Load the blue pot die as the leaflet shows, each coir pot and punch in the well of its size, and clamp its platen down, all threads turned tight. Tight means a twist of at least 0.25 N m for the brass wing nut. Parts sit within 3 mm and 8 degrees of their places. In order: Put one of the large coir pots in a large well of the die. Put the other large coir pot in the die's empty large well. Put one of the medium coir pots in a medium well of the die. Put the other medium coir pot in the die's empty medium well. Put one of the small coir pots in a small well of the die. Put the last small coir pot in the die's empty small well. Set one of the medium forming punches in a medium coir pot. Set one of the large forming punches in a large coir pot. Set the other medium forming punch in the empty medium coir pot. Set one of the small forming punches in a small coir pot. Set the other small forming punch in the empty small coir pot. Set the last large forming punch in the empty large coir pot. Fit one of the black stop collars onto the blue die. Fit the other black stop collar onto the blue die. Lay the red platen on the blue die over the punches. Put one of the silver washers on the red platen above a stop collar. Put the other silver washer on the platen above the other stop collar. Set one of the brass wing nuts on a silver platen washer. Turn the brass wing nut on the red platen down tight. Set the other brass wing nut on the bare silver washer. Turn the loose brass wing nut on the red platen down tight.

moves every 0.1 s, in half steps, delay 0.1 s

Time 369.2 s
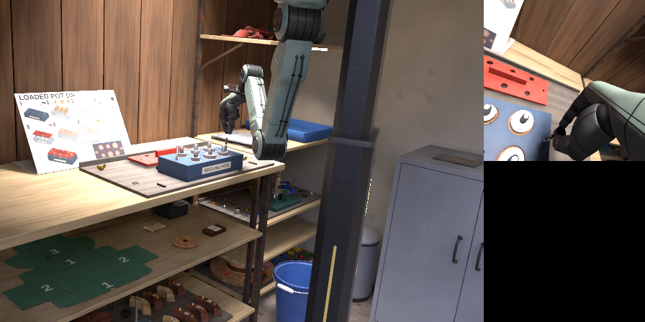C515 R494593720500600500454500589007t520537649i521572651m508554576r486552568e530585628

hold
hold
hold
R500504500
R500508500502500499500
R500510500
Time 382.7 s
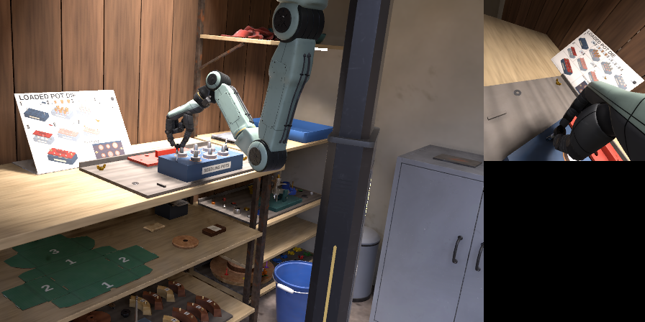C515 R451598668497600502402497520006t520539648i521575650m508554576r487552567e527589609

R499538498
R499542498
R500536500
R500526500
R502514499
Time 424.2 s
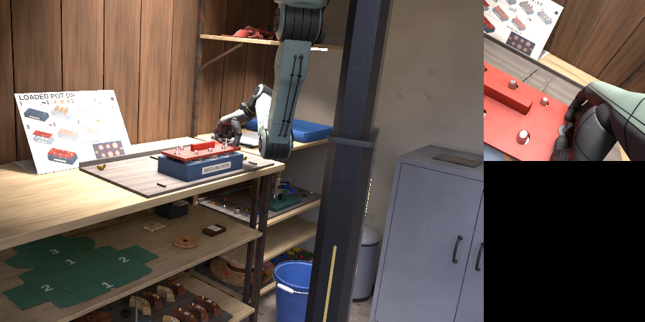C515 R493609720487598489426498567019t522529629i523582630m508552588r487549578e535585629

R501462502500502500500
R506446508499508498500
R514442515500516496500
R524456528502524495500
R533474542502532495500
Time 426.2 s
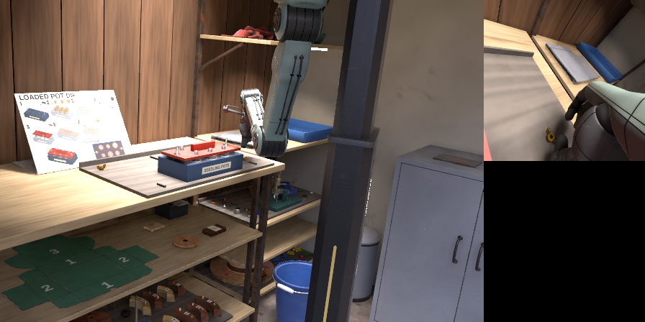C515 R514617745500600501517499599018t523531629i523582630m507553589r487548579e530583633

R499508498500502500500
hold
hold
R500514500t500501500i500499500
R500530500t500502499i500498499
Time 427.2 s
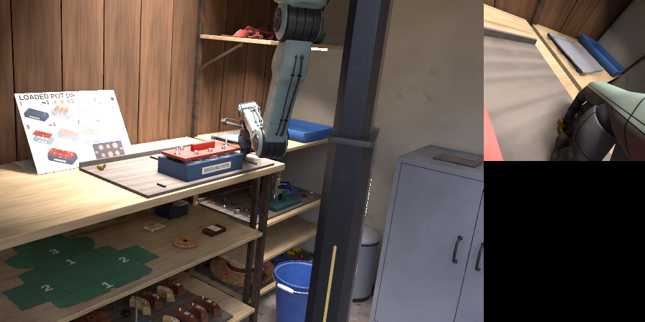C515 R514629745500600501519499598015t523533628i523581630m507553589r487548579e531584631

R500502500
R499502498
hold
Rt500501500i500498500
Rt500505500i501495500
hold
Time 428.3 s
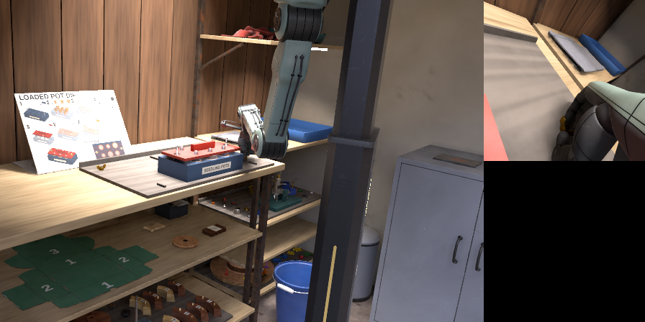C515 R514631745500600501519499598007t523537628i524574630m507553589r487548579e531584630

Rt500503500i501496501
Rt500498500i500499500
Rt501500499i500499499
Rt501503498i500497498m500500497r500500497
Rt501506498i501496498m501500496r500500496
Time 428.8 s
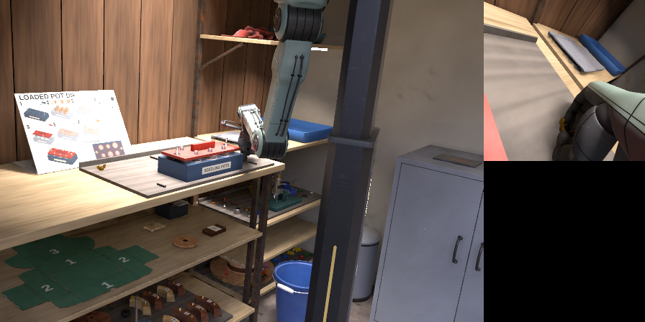C515 R514631745500600501519499598005t522538628i524570630m507553589r487548579e531584630

hold
Rt500505499i500495499m500500496r500500497
Ri500495499m500500496r500500497
Rt500505498i501495498m500500496r500500497
R500498500m500500496r500501497
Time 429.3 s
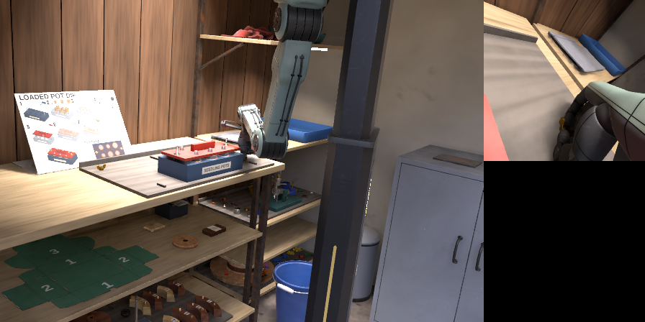C515 R514631745500600501519499598003t522539628i524569630m508553582r487548573e531584630

R500488500m500500496r500501497
R500472500
R500452500m500501497r500501497
R499436498500498500500
R495420496
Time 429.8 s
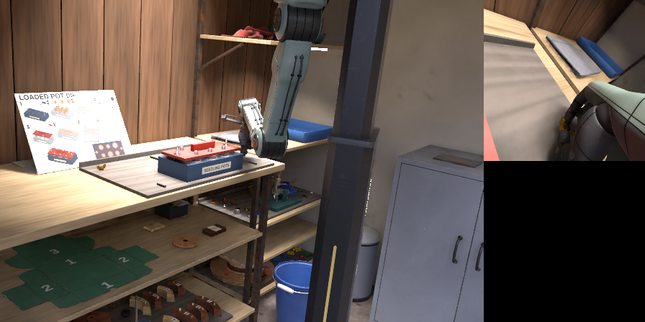C515 R514623745500600501518499598003t522540628i525570630m508554577r487550569e530584631

R493410490r500502499
R486404482499498498500
R479406472
R466422455498498501500
R453444439498498501500
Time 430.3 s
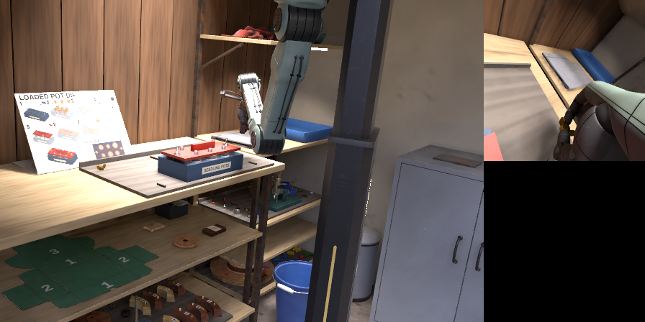C515 R510598740500600502517498599003t522540628i525570630m508554576r487552567e528582635

R446472429
R446498429497498499500
R453516439
R462526452498498501500
R477532469
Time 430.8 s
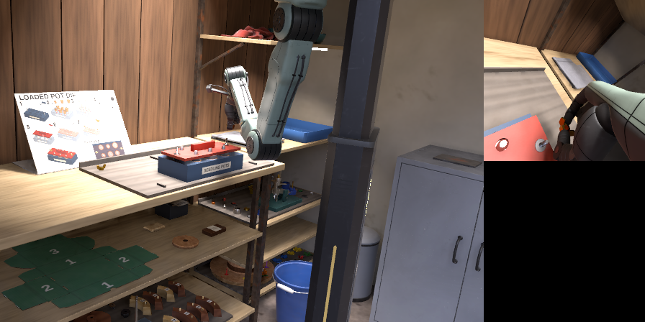C515 R497595722500600502515498599003t522540628i525570630m508554576r487552567e525585626

R490532485
R495520496
hold
R500502500
hold
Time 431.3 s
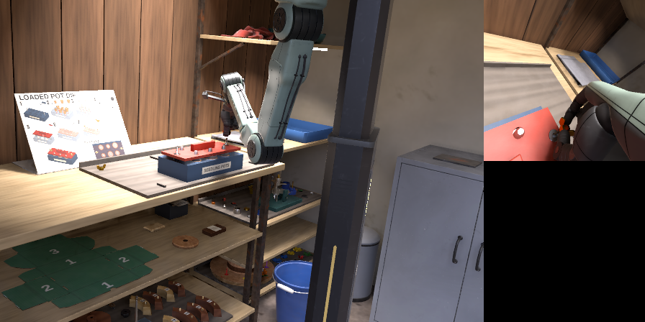C515 R494600719500600501515499599003t522540628i525570630m508554576r487552567e526587621

hold
hold
R500502500509500500500
R500506500518500500500
R501508497
R501508497
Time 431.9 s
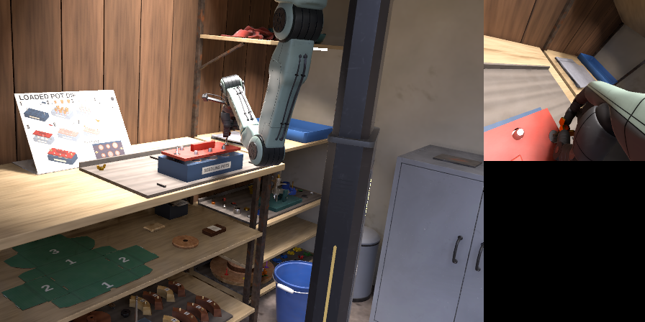C515 R494601720500600508515493599003t522540628i525570630m508554576r487552567e527588617

R500510500
R501512502
R500506500
hold
Rt502505499i501495497
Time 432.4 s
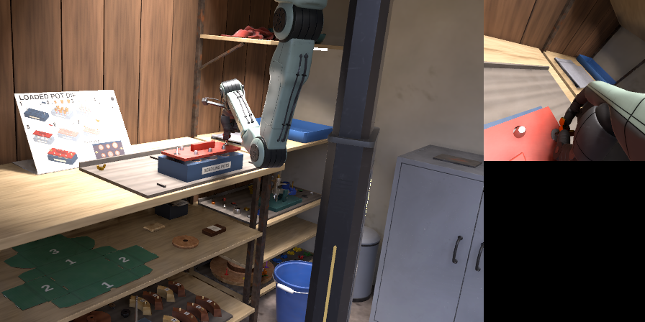C515 R494604720500600509515491599003t522540628i525570630m508554576r487552567e528588615

hold
R500502500
R500512500
R500520500
R499522498502500499500
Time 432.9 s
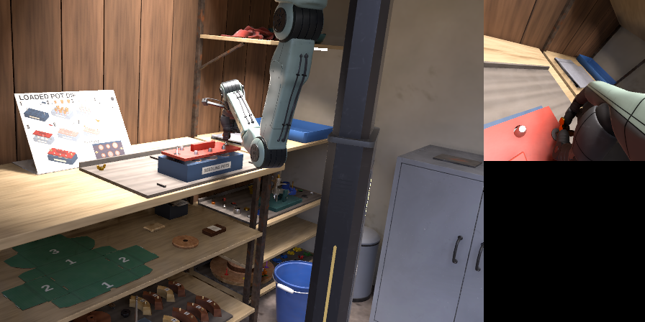C515 R494604720500600509515491599003t523539628i525570630m508554576r487552567e528588615

R499518498
R500510500
hold
hold
R498500501t500502499i500497499
R500498500t500499500i500499500
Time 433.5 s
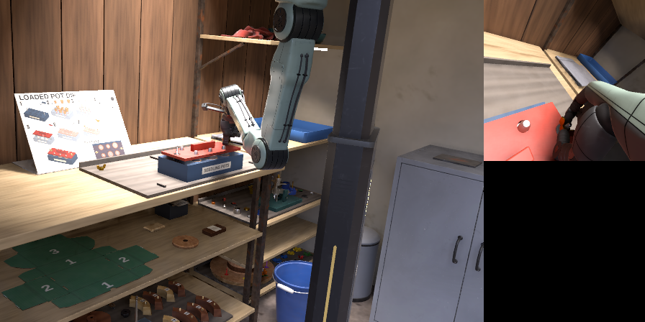C515 R495608720500600510515491598003t523540628i525570630m508554576r487552567e529589613

R500498500i500501500
R500498500
R499496498t500499500i500501499
R499492498i500501500
R500480500500496500500t500495500i499505500m500500501r500500501
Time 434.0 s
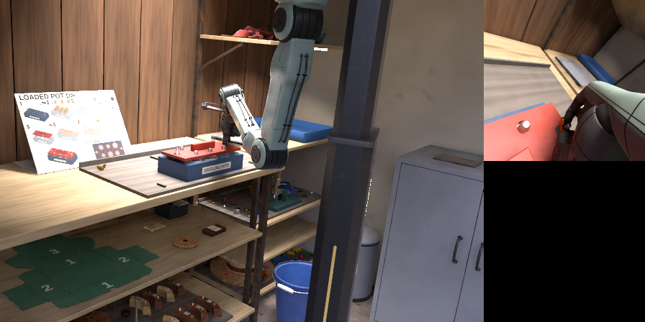C515 R494607720500600510515491598006t523538628i524572630m508554576r487552567e529589613

R500466500500492500500t500492500i499510500m500499506r500498505
R502464499501482502500t500490500i499512500m500498509r500499506
R504470498502472499500t499490500i498511500m500499509r500499506
R508478494502468499500t498490505i498510503m500500507r500499506
R512482492503466501500t495489511i497510508r500498505
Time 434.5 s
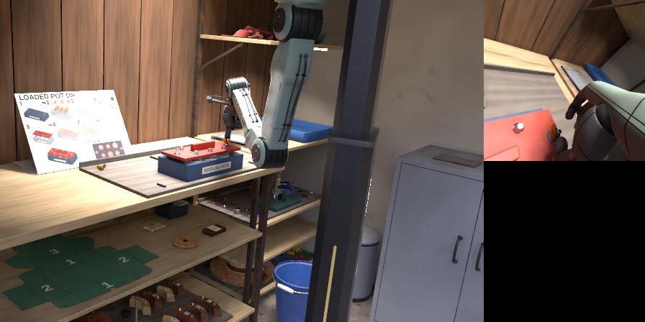C515 R495599719499599511498489599025t522525629i522586630m508552586r487550574e529588615

R515488490503466501500t496490515i498507512r500498504
R517494489503466501500t499491514i499507515m500500501
R519498488502468499500t502490509i500510511
R519498488500468500500t503492504i500507505
R519500488501466502500t502496501i500507501
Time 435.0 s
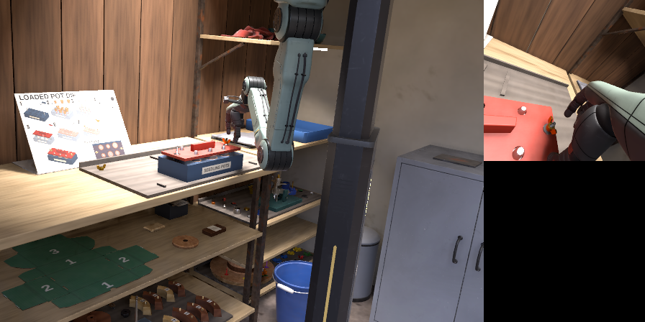C515 R499597717496599512469487594048t519510648i520601649m508552589r487548579e534589612

R521502489503466501500t500498500
R520510490502468499500
R515520490500470500500t499499500
R510528493500480500500
R504530498
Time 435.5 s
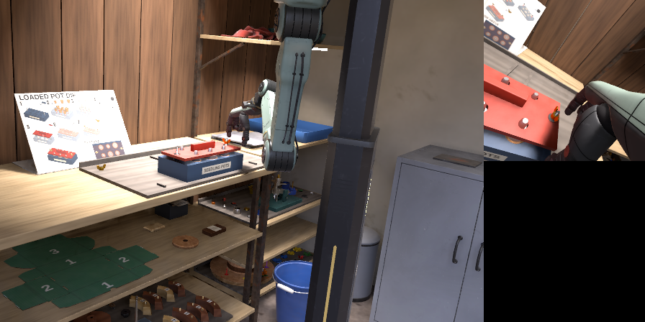C515 R504600714492599511440486578056t520505649i520608650m508552589r487548579e537589612

R499520498
hold
hold
hold
R511500483
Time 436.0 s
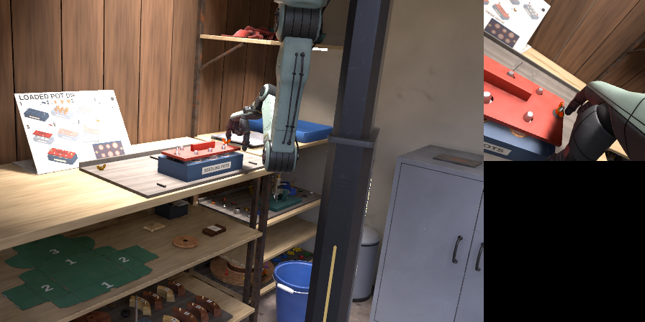C515 R504604713492599511439486578056t520505649i520608650m508552589r487548579e537590610

R520500465
R507500456
R484500459
R464500474i501498500
R452500493i501498500
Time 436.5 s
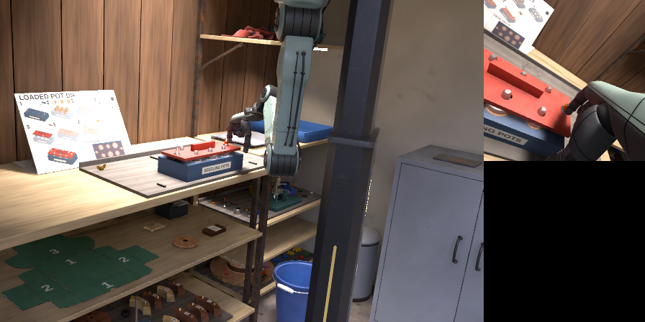C515 R504604705492599512439486578057t520505649i518608650m508552589r487548579e538590602

R455502517
R470500538i501502500
R497500547
R517500543i500505500
R538500526i499505500
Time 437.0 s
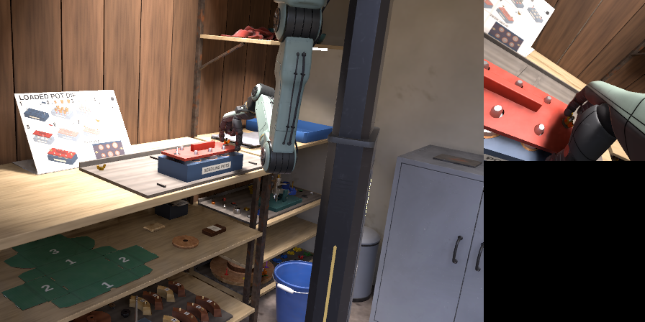C515 R498604712492599511439486578055t520505649i521605650m508552589r487548579e536590608

R547500505
R541500479
R527500461
R504500455i499496500
R480500456i500494501
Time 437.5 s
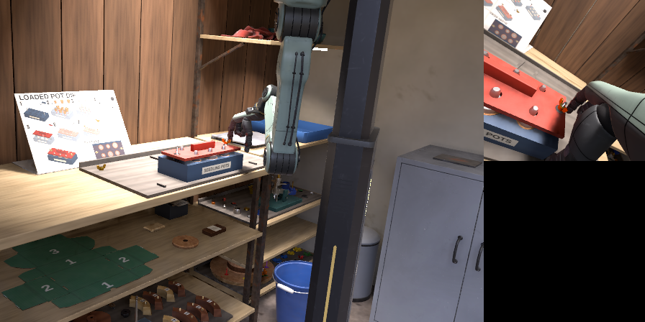C515 R507604709491599511439486578059t520505649i519613649m508552589r487548579e538590606

R461500473i501494501
R452500493i502495501
R456502520i502499500
R471502540
R497500547i501504499
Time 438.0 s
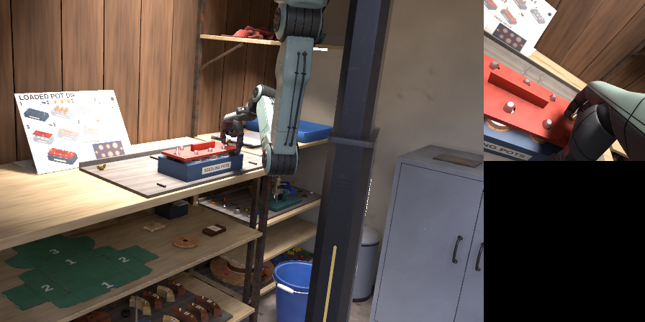C515 R497604707492599511439486578053t520505649i520602650m508552589r487548579e537590603

R521500541i500506499
R539500523i499507499
R548498502
R541498479i498502500
R525500460
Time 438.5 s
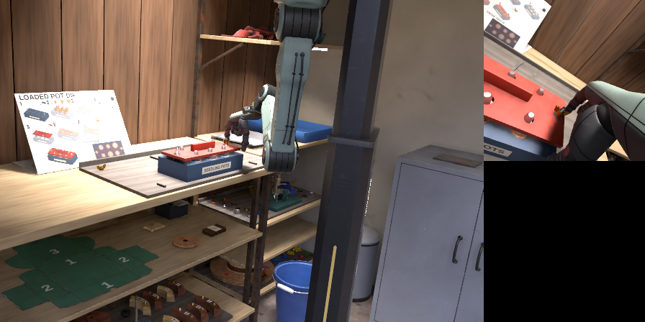C515 R505604713491599511439486578058t520505649i520612649m508552589r487548579e537590610

R501500454i499496501
R479500459i500494501
R460502475i501493501
R451502496i502494501
R455502518i503495501
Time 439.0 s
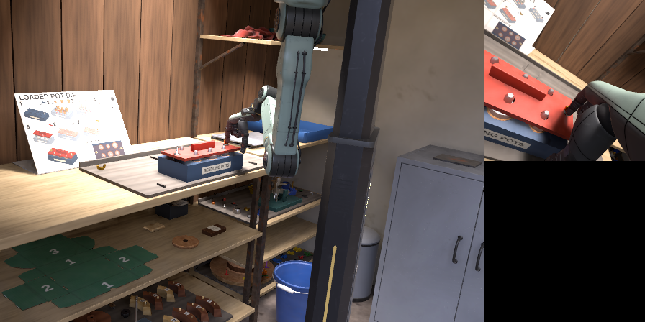C515 R501604704492599511440486578056t520505649i517607650m508552589r487548579e537590601

R473500539i502500500
R499500546i502504500
R524500542i501507500
R541500524i500507500
R547500500i498505499
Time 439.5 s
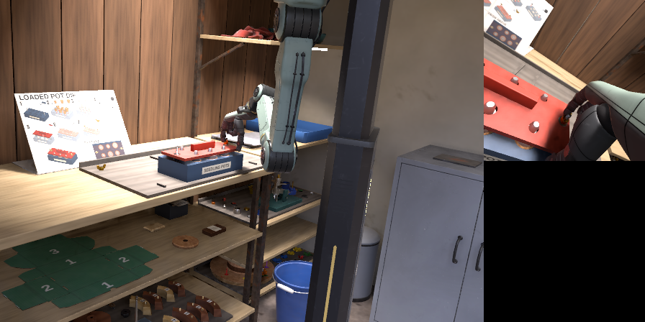C515 R500604714492599511438486578055t520505649i522606651m508552589r487548579e536590610

R539500476i498502499
R524498459i498499500
R499498453i498496500
R477500460i500494501
R460502478i501493501
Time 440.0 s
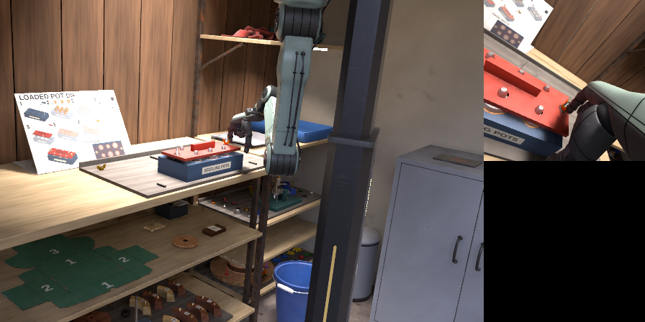C515 R506604706492599512439486578058t520505649i517612649m508552589r487548579e538590603

R450502499i502495501
R457502522i503496501
R476500541i502501500
R501500546
R525500539i500506499
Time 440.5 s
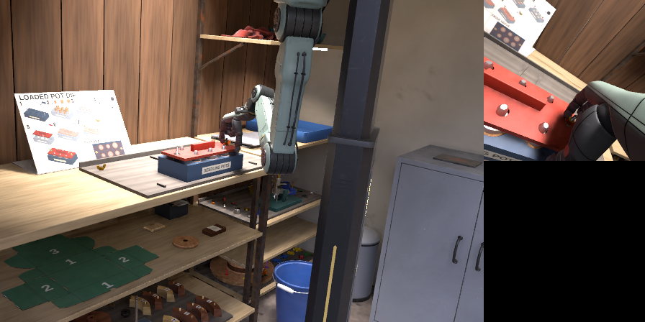C515 R497604709492599511439486578053t520505649i520601651m508552589r487548579e536590606

R541500519i499506499
R548498498i499505499
R539498476i499502500
R521500458i499498500
R495502455i499496501
